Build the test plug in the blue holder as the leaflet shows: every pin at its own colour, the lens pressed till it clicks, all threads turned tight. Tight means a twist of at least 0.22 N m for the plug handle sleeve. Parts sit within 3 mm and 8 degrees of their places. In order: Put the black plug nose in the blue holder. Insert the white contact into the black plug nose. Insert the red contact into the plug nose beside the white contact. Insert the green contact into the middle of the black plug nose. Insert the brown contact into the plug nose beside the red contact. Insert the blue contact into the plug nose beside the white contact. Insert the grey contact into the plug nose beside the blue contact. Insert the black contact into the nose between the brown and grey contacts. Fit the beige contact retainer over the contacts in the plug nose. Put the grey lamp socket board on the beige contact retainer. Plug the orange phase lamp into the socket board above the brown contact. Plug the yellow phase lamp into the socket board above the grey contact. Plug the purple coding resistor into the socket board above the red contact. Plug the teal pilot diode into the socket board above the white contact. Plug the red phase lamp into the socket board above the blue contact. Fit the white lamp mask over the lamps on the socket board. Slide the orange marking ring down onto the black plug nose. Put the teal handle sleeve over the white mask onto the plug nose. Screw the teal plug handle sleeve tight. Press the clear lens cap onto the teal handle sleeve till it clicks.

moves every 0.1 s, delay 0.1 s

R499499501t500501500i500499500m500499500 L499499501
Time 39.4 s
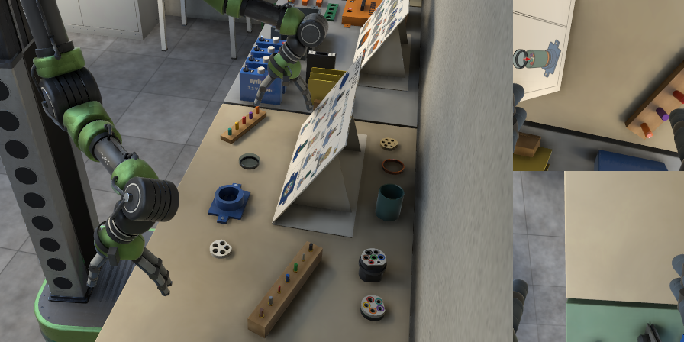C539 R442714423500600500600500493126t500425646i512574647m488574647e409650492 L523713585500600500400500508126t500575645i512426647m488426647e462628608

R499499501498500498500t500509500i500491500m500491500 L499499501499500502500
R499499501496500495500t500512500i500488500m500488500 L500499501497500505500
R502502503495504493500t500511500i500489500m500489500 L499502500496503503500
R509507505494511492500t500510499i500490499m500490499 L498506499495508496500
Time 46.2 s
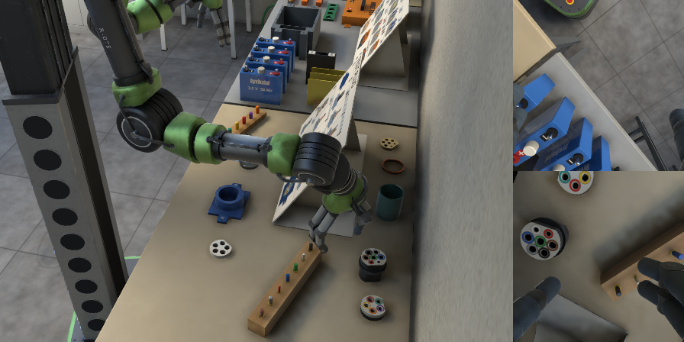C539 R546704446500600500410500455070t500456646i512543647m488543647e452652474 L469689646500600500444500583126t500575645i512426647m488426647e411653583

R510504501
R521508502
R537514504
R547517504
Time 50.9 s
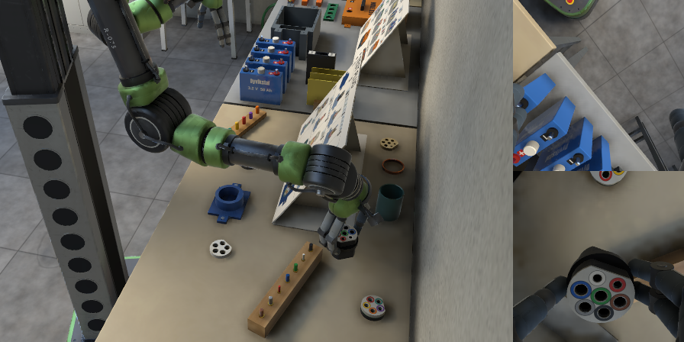C539 R547708450502600503425503434051t500466645i512535647m488534647e456651472 L470689646500600500444500583126t500575645i512426647m488426647e411653583

R426485528501470498500
R429493537500470499500
R433500546500470499500
R438505553499470500500
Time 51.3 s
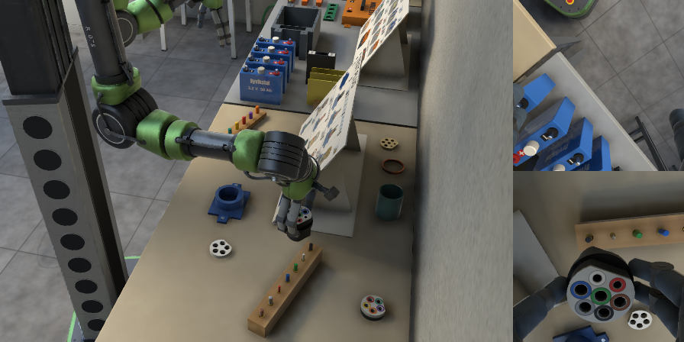C539 R524703459503600504450505414051t500466645i512535647m488534647e439654480 L470689646500600500444500583126t500575645i512426647m488426647e411653583

R443508558498470500500
R447510561498471501500
R450511564498472501500
R452511565498473501500
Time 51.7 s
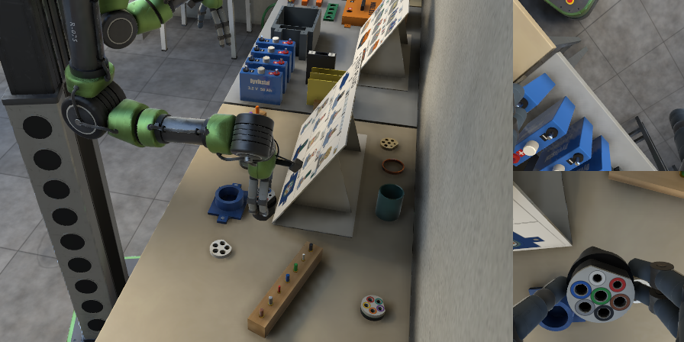C539 R506706478502600502480502402051t500466645i512535647m488534647e422654487 L470689646500600500444500583126t500575645i512426647m488426647e411653583

R453512565498473501500
R458511559499475501500
R465510549499479501500
R475507535500485501500
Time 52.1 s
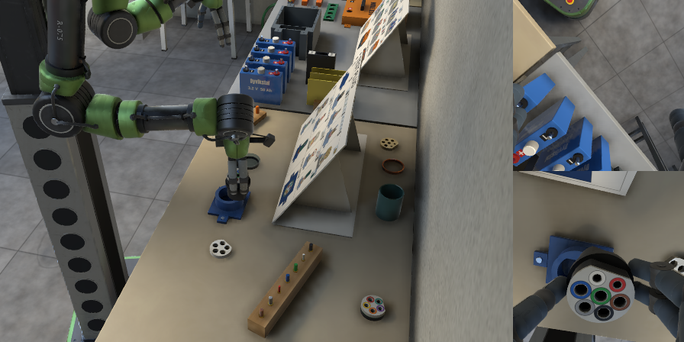C539 R492710498501600499510499400051t500466645i512534647m488534647e408651485 L470689646500600500444500583126t500575645i512426647m488426647e411653583

R485504520
hold
hold
hold
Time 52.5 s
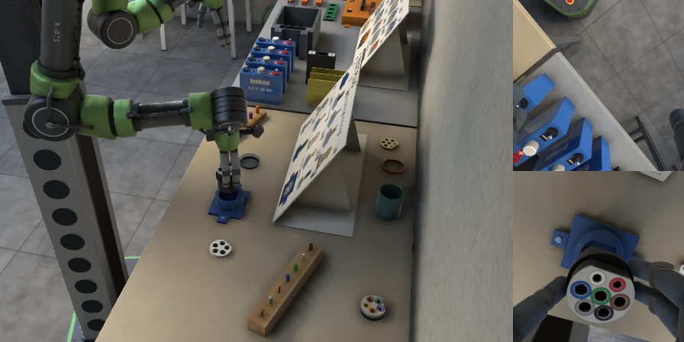C539 R487711505500600499519499402051t500466645i512534647m488534647e404650480 L470689646500600500444500583126t500575645i512426647m488426647e411653583

hold
R499504500500498500500
R500508499499497499500
R500511499499497499500
R500513499
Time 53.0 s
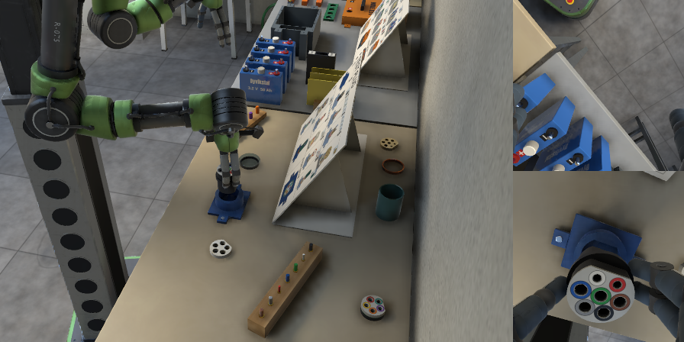C539 R487712505500600499521499402051t500466645i512534647m488534647e405650480 L470689646500600500444500583126t500575645i512426647m488426647e411653583

R499514500
R499514500
R499514500
R500514500
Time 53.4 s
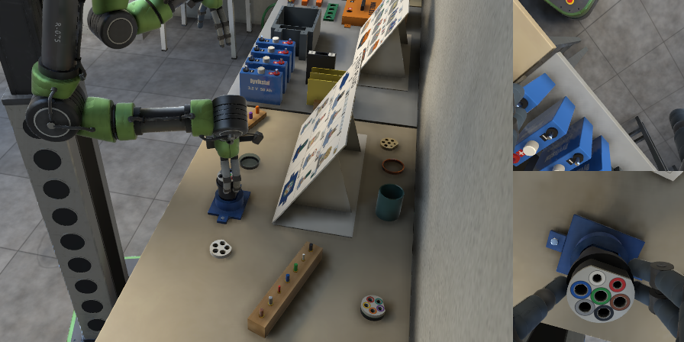C539 R487717505501600499522499403051t500466645i512534647m488534647e405650480 L470689646500600500444500583126t500575645i512426647m488426647e411653583

R499514500
R499514500
R500512499
R500510499
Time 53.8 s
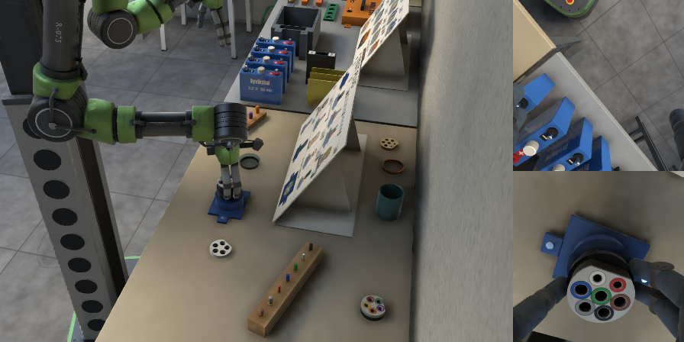C539 R487722505501600499522499403051t500466645i512535647m488534647e406651480 L470689646500600500444500583126t500575645i512426647m488426647e411653583

hold
R499502500
hold
hold
hold
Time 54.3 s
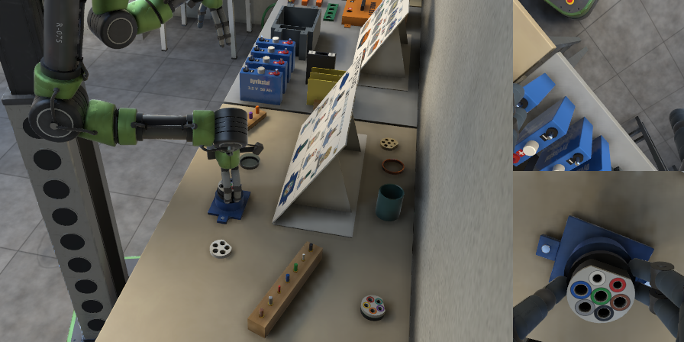C539 R487724505501600499522499403051t500466645i512535647m488534646e406651480 L470689646500600500444500583126t500575645i512426647m488426647e411653583

Rt500509499i500492499m500492499
Rt500503500i500497500m500497500
Rt500499500i500501500m500501500
Rt500498500i500502500m500502500
Rt500497500i500503500m500503500
Rt500496500i500504500m500504500
Rt500495500i500505500m500505500
Ri500503500
Rm500502500
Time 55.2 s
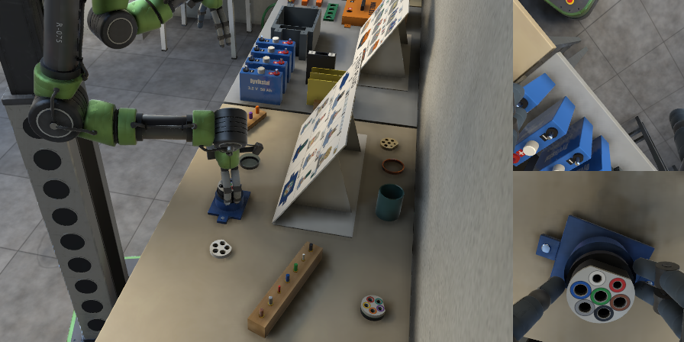C539 R487724505501600499522499403063t500460645i512540647m488540647e406651480 L470689646500600500444500583126t500575645i512426647m488426647e411653583

hold
R500499500t500499500
R500492500
R499483500
R499477500
R499475500
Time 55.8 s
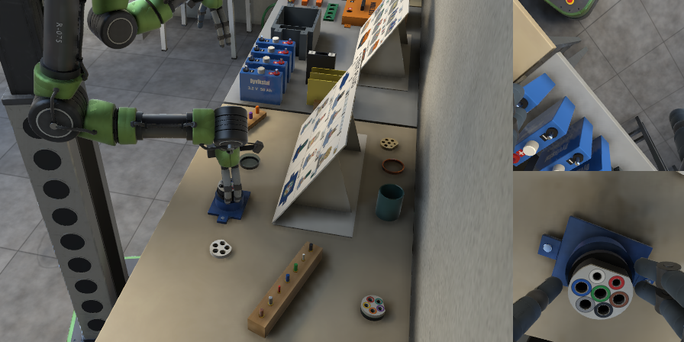C539 R487722505501600499522499403065t500458645i512541647m488541647e406651480 L470689646500600500444500583126t500575645i512426647m488426647e411653583

R499482499
R499490499
hold
hold
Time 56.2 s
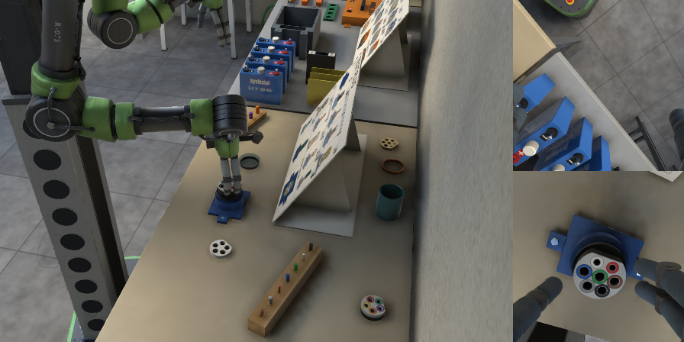C539 R487716505501600499522499403065t500458645i512541647m488541647e405650480 L470689646500600500444500583126t500575645i512426647m488426647e411653583

hold
R506496491500502500500t500504500i500496500m500496500
R513492481499506500500t500512500i500488500m500488500
R523488467499511500500t500512500m500488500
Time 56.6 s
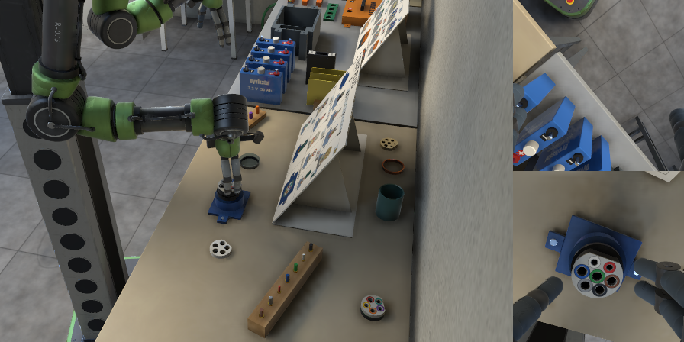C539 R488715503501600499521499402062t500460645i512539647m488539647e405650481 L470689646500600500444500583126t500575645i512426647m488426647e411653583

R531488456499515500500t500512500i500488500m500488500
R536490447498517499500t500512500i500487500m500488500
R538493442498518499500t500512500i500487500m500488500
R539497440497519499500t500506500i500495500m500495500
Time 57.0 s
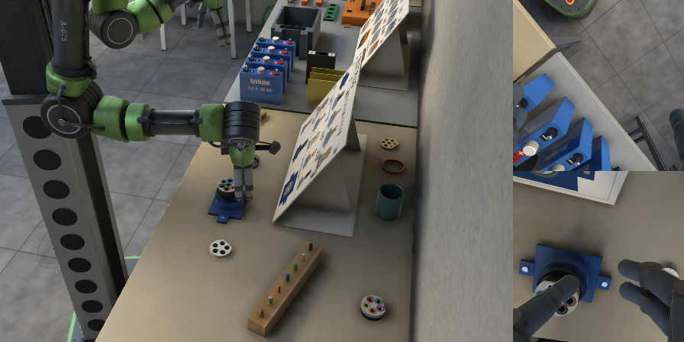C539 R498712490501600498505498400032t500475645i512524647m488524647e412652485 L470689646500600500444500583126t500575645i512426647m488426647e411653583

R539499439497519499500t500504499i500496499m500496499
R539501440497520499500t500503500i500496500m500496500
R540502441497520498500t500503499i500497499m500497499
R542504444497520498500t500507498i500494498m500494498
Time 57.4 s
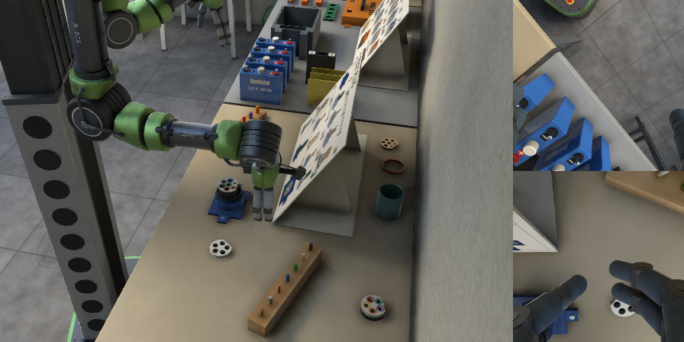C539 R511712470501600495484495401019t500481645i512517647m488518647e425654486 L470689646500600500444500583126t500575645i512426647m488426647e411653583

R543505448496519498500t500501500i500499500m500499500
R539504458496517499500t500504499i500496499m500497499
R531503469497513499500t500499501i500501501m500500501
R519502482498508499500t500502500i500498500m500499500
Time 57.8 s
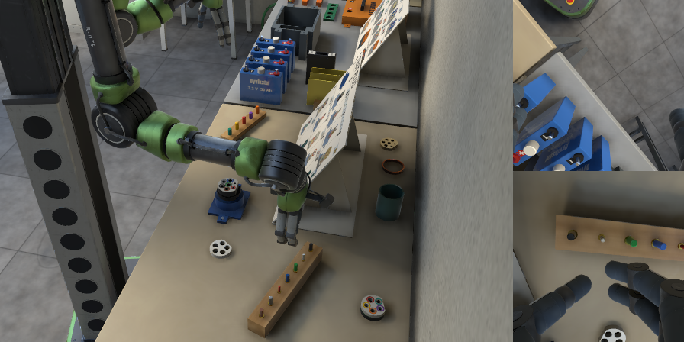C539 R524713454501600492464492407012t500485644i512514646m488515646e438654480 L470689646500600500444500583126t500575645i512426647m488426647e411653583

R509501491t500498501i500501501m500500501
Rt500502499i500498499m500498499
Rt500498501i500501501m500500501
hold
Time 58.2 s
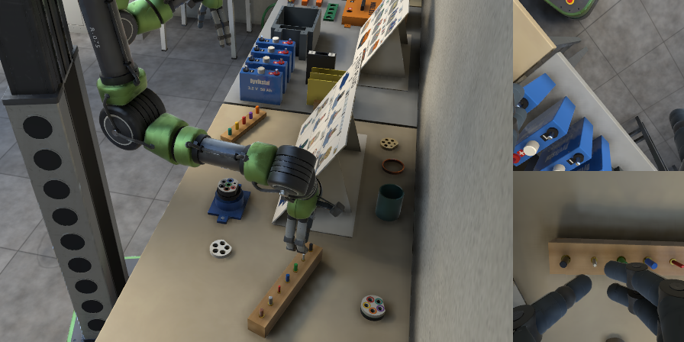C539 R528714450501600490459492409011t500486644i512513646m488514646e443654478 L470689646500600500444500583126t500575645i512426647m488426647e411653583

Rm500501501
R500504501
R500512502
R499519502
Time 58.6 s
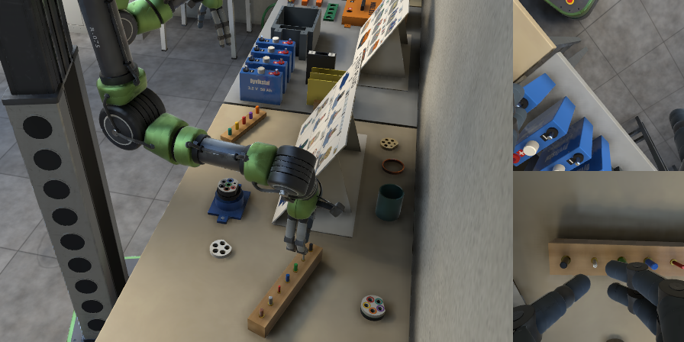C539 R528715451501600490459491409014t500484645i512515647m488515647e443654478 L470689646500600500444500583126t500575645i512426647m488426647e411653583

R499523501
R499520500
hold
hold
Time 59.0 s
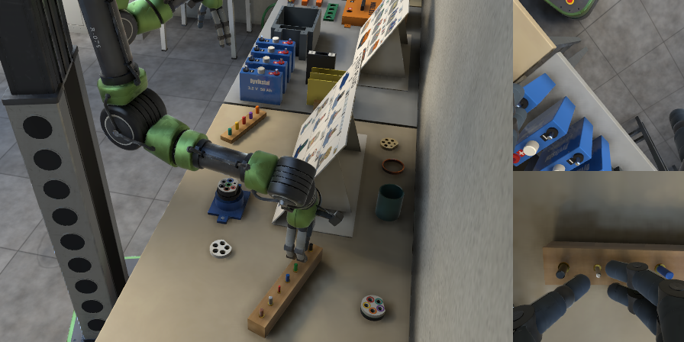C539 R528721451501600490459491409014t500484645i512515647m488515647e443654478 L470689646500600500444500583126t500575645i512426647m488426647e411653583

hold
hold
Rt500504500i500495500m500495500
Rt500505500i500494500
Rt500505500i500494500m500494500
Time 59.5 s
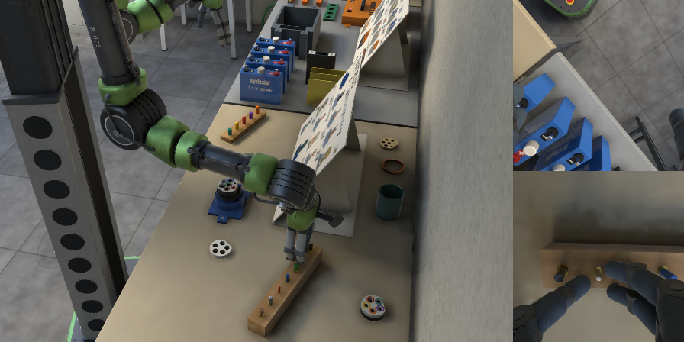C539 R528722451501600490459491409011t500485646i512513647m488513647e443654478 L470689646500600500444500583126t500575645i512426647m488426647e411653583

Rt500505500i500493499m500494500
Rt500505500i500494499m500494500
Rt500505500m500495500
R499498500t500502499i500498499m500498499
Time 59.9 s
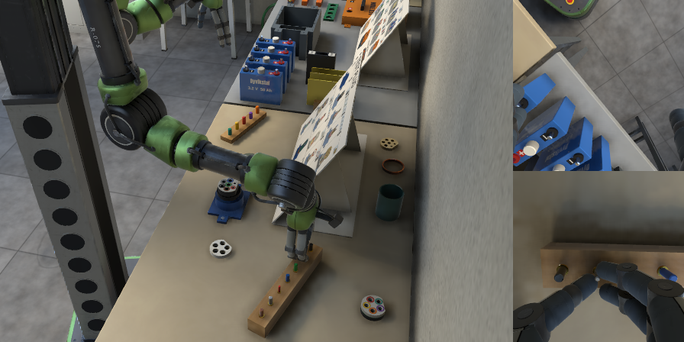C539 R528722451501600490459491409000t500491646i512507647m488507647e443654478 L470689646500600500444500583126t500575645i512426647m488426647e411653583

R499490500t500504498i500496498m500497498
R499480501t500505497i500494497m500497498
R498470502
R495466505t500505498i500494498m500497499
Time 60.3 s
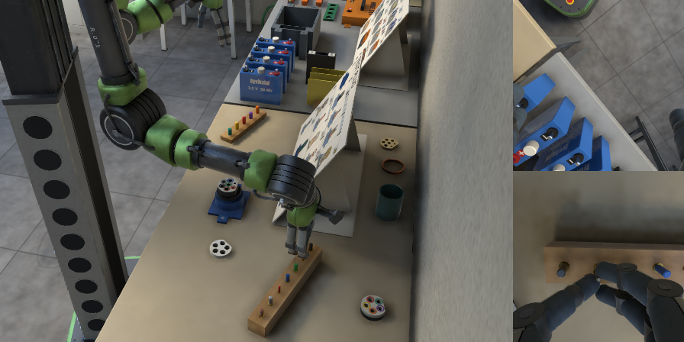C539 R528719451501600490459491409000t500493645i512506646m488504646e443654478 L470689646500600500444500583126t500575645i512426647m488426647e411653583

R486467518
R475472534t500503499i500495498m500499499
R465477549t500502499m500501500
R459481558m500499500
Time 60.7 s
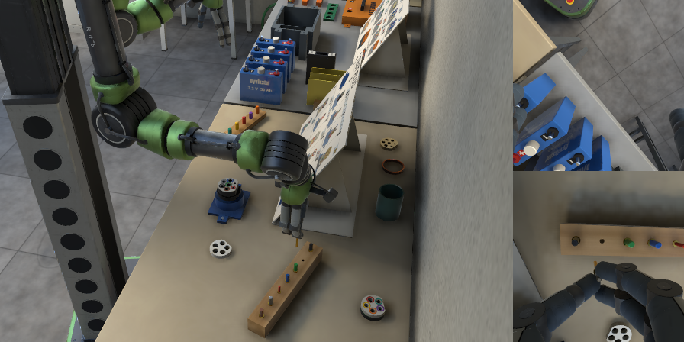C539 R523709458501599490459491409000t500493645i512506647m488503645e438654481 L470689646500600500444500583126t500575645i512426647m488426647e411653583

R456485562t500503499
R454488563t500505498i500495498m500498499
R454490563i500494498m500498499
R454490563
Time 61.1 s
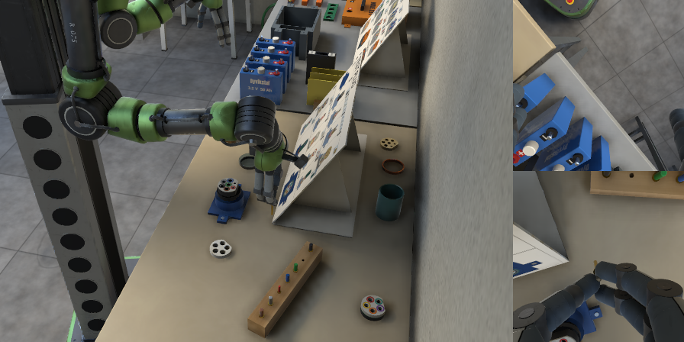C539 R510704478501599489459491409000t500493645i512506647m488503645e420654486 L470689646500600500444500583126t500575645i512426647m488426647e411653583

R454490563
R455491561
R461492552
R469494541
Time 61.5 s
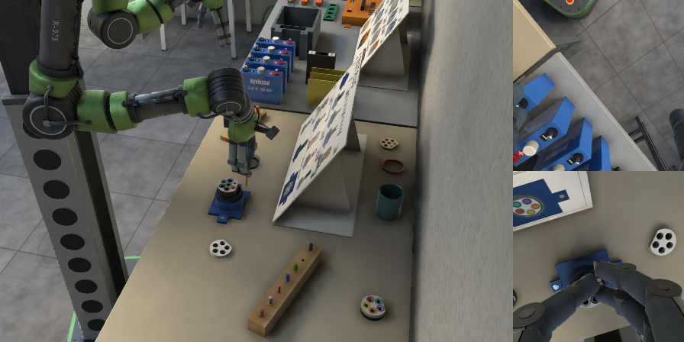C539 R495701498501599489459490409000t500493645i512506647m488503645e403650481 L470689646500600500444500583126t500575645i512426647m488426647e411653583

R480496526
Rt500504499
Rt500502499i500496498m500501500
hold
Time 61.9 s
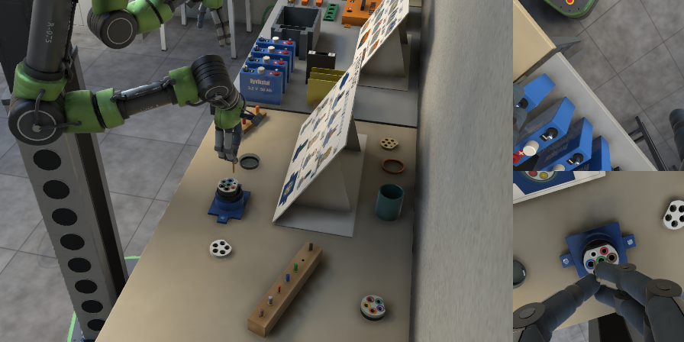C539 R489700506501599490459491409000t500493645i512506647m488503645e398648473 L470689646500600500444500583126t500575645i512426647m488426647e411653583

Rt500502499
hold
R500503499
R500508499499500499500
R500514499
